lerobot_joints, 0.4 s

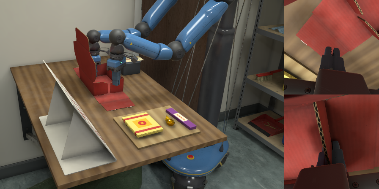R joints -8 37 60 0 -97 7, 636 -132 17, 0 0 -100, 2 -100 0, 6. L joints -2 36 77 0 -113 -50, 627 194 106, 1 0 -100, -79 -61 -1, 3. Torso joints 645. Base. Camera 1133 1492 738, -40 -80 -44, -90 42 5
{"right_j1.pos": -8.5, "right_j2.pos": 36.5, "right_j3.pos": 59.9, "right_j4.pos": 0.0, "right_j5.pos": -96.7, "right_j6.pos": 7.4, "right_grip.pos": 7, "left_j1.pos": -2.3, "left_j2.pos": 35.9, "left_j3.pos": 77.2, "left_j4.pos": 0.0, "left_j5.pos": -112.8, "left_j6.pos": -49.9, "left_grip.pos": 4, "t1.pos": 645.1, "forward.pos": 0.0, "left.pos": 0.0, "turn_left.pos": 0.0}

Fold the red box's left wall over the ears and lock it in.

{"right_j1.pos": -8.3, "right_j2.pos": 36.7, "right_j3.pos": 57.7, "right_j4.pos": 0.1, "right_j5.pos": -94.7, "right_j6.pos": 7.1, "right_grip.pos": 1, "left_j1.pos": 3.8, "left_j2.pos": 35.7, "left_j3.pos": 73.3, "left_j4.pos": -0.2, "left_j5.pos": -109.5, "left_j6.pos": -28.6, "left_grip.pos": 0, "t1.pos": 644.4, "forward.pos": 0.0, "left.pos": 0.0, "turn_left.pos": 0.0}
